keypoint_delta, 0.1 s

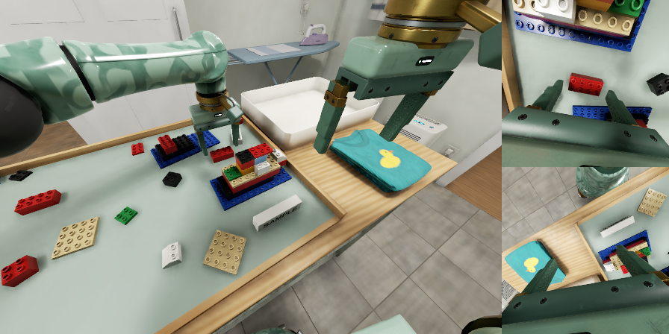R 161 152 208, 0 100 0, -97 0 -25, 110. L -85 299 371, 0 100 0, -89 0 -45, 80. Base. Head -14 46. Camera 352, 0 72 69, 100 0 0

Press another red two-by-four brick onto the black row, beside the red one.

R500500500 L500517500504499502496499497
